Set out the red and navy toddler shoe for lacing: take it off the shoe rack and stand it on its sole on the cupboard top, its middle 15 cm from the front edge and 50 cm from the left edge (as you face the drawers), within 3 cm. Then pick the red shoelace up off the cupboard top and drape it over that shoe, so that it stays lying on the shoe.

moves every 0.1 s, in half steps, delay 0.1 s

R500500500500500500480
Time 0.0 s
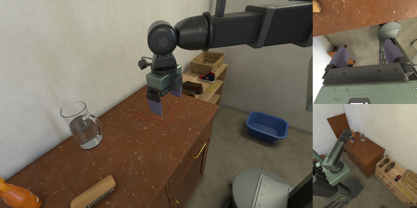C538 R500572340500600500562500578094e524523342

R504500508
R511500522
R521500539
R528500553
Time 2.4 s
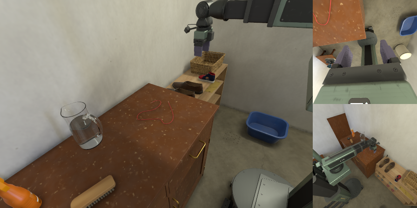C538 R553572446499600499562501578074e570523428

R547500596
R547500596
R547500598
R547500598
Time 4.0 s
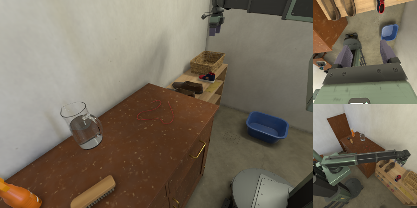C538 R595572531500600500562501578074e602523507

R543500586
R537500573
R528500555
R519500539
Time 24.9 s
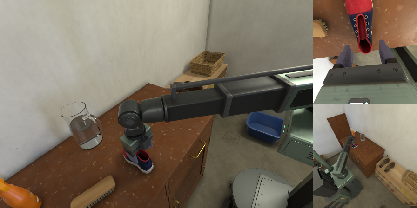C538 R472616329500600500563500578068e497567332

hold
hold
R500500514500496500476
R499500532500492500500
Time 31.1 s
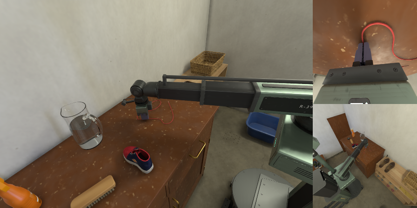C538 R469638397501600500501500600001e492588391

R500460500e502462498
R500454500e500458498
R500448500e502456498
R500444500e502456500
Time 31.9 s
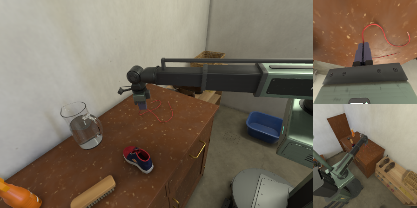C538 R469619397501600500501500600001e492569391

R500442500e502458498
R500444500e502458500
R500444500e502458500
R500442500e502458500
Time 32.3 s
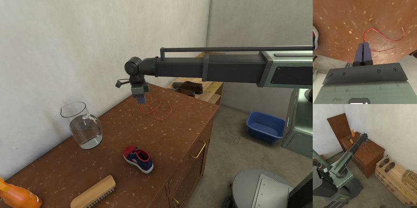C538 R469609397501600500501500600001e492559391

R500442500e502458498
R500442500e502458498
R500446500e502458498
R500444500e502458500
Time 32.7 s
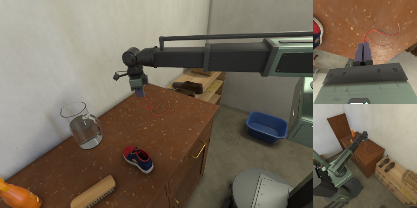C538 R469599397501600500501500600001e492549391

R500444500e502458500
R500444500e502458500
R500444500e502458498
R500442500e500458498
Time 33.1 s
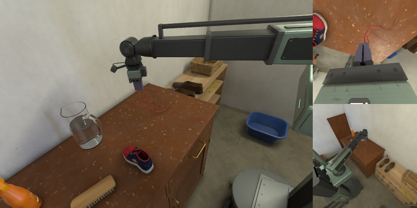C538 R469589397501600500501500600001e492539391

R500444500e502458498
R500444500e502458500
R500444500e502458500
R500444500e502458500
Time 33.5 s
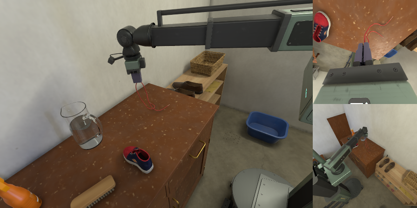C538 R469579397501600500501500600001e492529391

R500442500e500458498
R500446500e502458498
R500444500e502458498
R500444500e502458500
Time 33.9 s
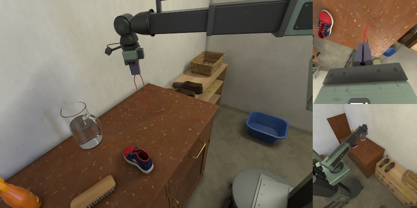C538 R469569397501600500501500600001e492519391

R500446500e502458500
R500450500e502458500
R500458500e502458498
R500468500e502468498
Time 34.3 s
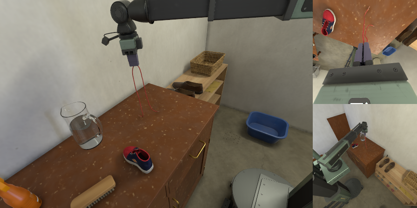C538 R469559397501600500501500600001e492509391

R500482500e502480498
R500492500e500492500
hold
hold
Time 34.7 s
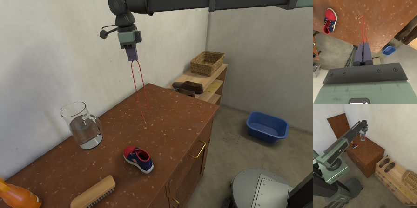C538 R469555397501600500501500600001e492506391

hold
hold
hold
hold
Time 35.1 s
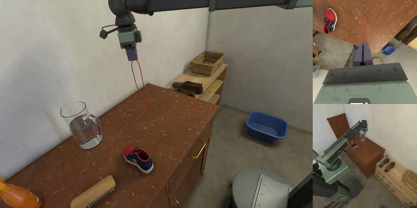C538 R469555397501600500501500600001e492506391

hold
hold
hold
hold
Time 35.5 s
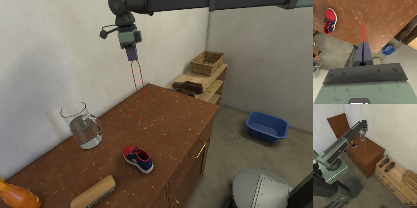C538 R469555397501600500501500600001e492506391

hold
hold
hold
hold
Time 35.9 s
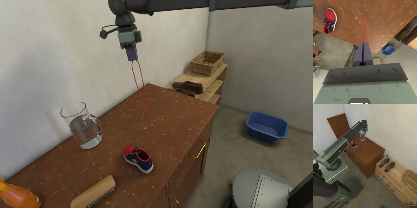C538 R469555397501600500501500600001e492506391

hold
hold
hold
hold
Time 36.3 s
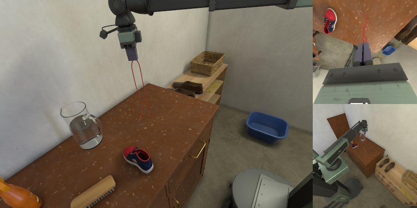C538 R469555397501600500501500600001e492506391

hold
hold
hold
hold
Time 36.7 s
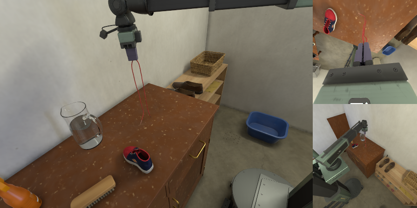C538 R469555397501600500501500600001e492506391

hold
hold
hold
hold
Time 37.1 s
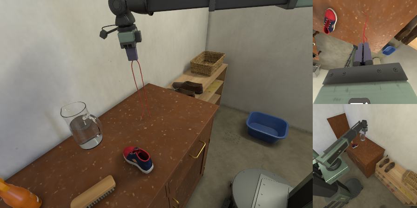C538 R469555397501600500501500600001e492506391

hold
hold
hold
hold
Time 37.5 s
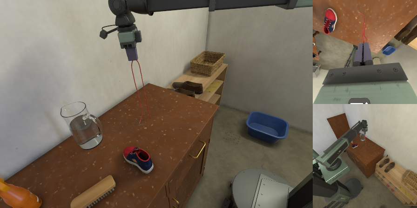C538 R469555397501600500501500600001e492506391

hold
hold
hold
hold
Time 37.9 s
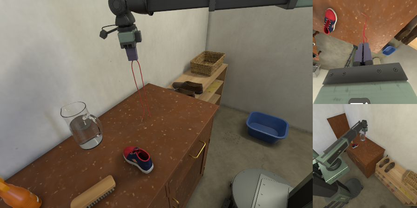C538 R469555397501600500501500600001e492506391

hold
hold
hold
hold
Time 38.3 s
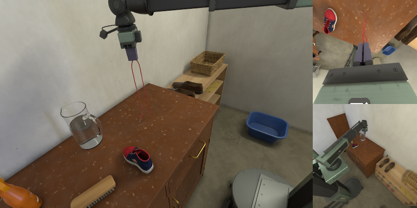C538 R469555397501600500501500600001e492506391

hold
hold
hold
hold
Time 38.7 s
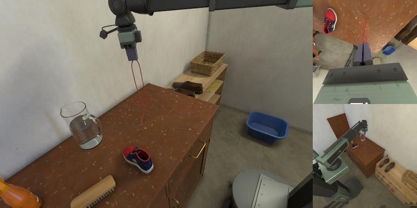C538 R469555397501600500501500600001e492506391

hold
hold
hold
R506500492500498500500
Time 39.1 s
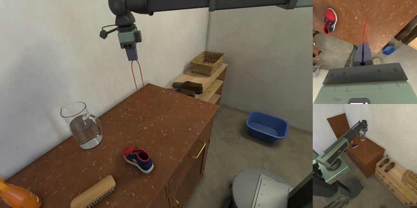C538 R469555397501600500501500600001e492506391

R515500484500494500500
R525498477500488500500
R531498471500484500500
R539500461500482500500
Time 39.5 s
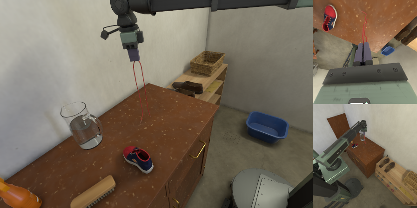C538 R473555393501600500494500600001e497506386

R548500454500478500500
R556500446500472500500
R562500440500470500500
R558500444498472500500
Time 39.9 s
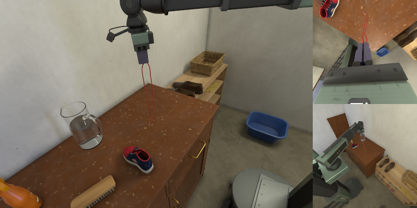C538 R484555383501600500475500597001e510506376

R550500450498476500500
R541502459500480500500
R533500467500484498500
R525500475500488498500
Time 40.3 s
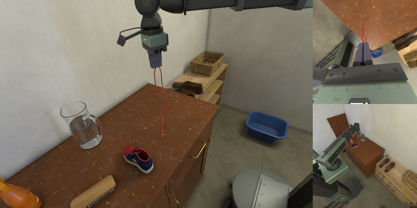C538 R495555372500600500459500591001e520506368

R517500483498492500500
R510500492498496500500
R504500498
hold
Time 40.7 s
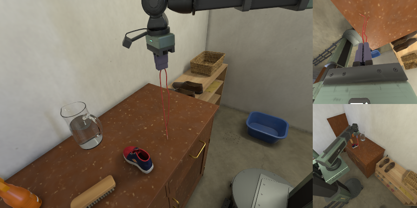C538 R498555369501600499454501589001e522506366

hold
hold
hold
R498502500
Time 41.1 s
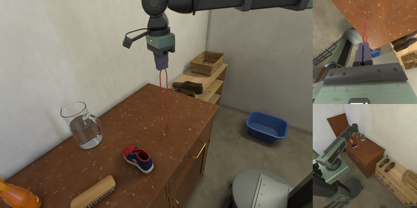C538 R498555369501600499454501589001e522506366

R500510500e500510498
R500524500e502524498
R500538500e500536500
R500550500e500542500
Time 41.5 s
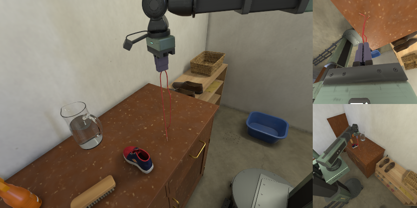C538 R498558369501600499454501589001e522511366

R500558500e500544500
R500556500e500544500
R500558500e500542500
R500556500e500542500
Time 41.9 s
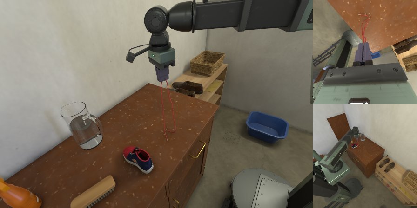C538 R498569369501600499454501589001e522521366

R500556500e500542500
R500556500e500542500
R500556500e500542500
R500556500e500542500
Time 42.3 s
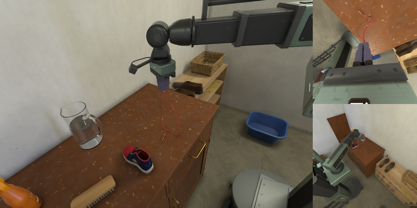C538 R498579369501600499454501589001e522531366

R500554500e500542500
R500552500e500542500
R500544500e500542500
R500530500e500530500
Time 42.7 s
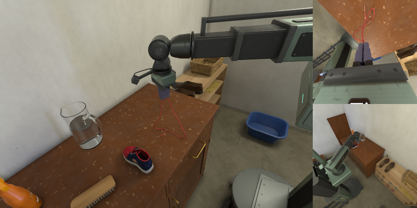C538 R498589369501600499454501589001e522541366

hold
hold
hold
hold
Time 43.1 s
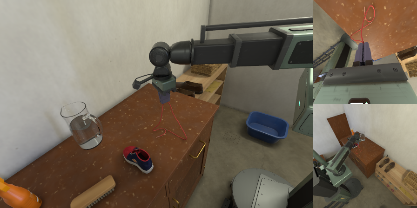C538 R498591369501600499454501589001e522542366

hold
hold
R490500490
R481500477
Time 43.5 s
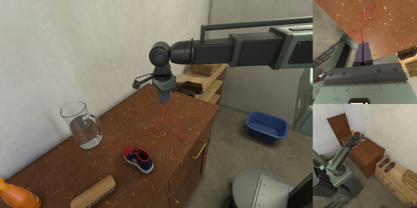C538 R498591369501600499454501589001e522542365

R471500465
R463500457
R452500442
R442500432
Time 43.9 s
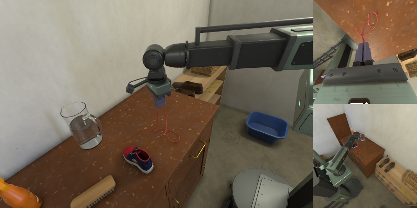C538 R491591360501600500454501589001e513542357

R440500430
R440500430
R440500428
R440500428
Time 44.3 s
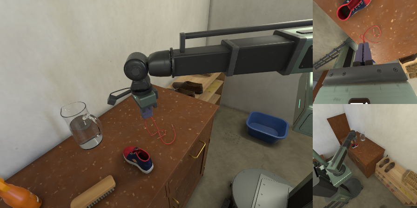C538 R478591344501600500454501589001e500542343

R440500430
R440500430
R440500428
R442500430
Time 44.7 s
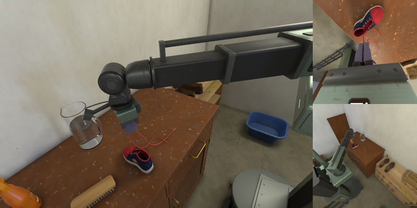C538 R464591328501600500454501589001e487542330

R448500440
R458500451
R469500465
R479500473
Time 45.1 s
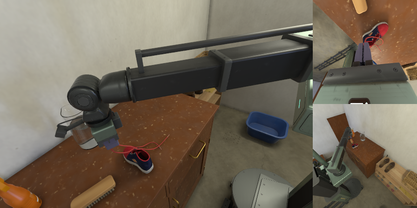C538 R454591316501600500454501589001e477542320

R488500486
hold
hold
hold
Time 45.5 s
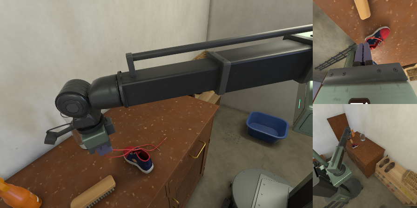C538 R452591313501600499454501589001e476542318

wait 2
R500506500
R500518500e502518498
R500530500e502530498
R500542500e502538500
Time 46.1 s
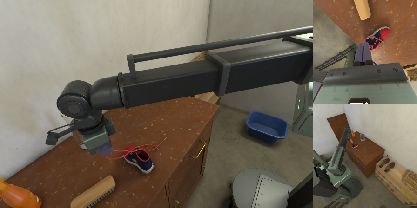C538 R452594313501600499454501589001e476546318

R500552500e502542500
R500556500e502544500
R500556500e502542500
R500556500e500542500
